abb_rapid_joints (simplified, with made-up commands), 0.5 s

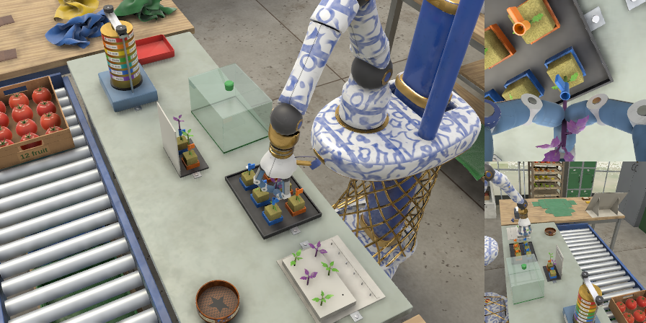R joints -17 23 6 119 -9 36 -1, 435 138 116, 5 -4 -100, 86 51 2, 1, tips 0 -10 132, 8 4 132, -6 3 132. Torso joints 545. Base. Camera 909 907 1105, -32 -64 -70, -90 44 0
MoveAbsJ [-17.2,23.1,5.8,119.5,-9.3,36.1,-0.9], v10, fine, tool0;
g_MoveTo 0.7;
Set_thumb [0.0,-9.8,132.3];
Set_index [7.6,4.2,132.1];
Set_middle [-5.9,3.0,132.2];
Set_torso [544.7];
Set_base [0.0,0.0,0.0];

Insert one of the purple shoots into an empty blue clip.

MoveAbsJ [-18.5,25.1,4.8,120.8,-10.8,32.2,1.2], v40, fine, tool0;
g_MoveTo 0.0;
Set_thumb [0.0,-8.1,131.2];
Set_index [4.8,2.4,130.2];
Set_middle [-4.0,2.3,130.5];
Set_base [0.1,0.0,0.0];
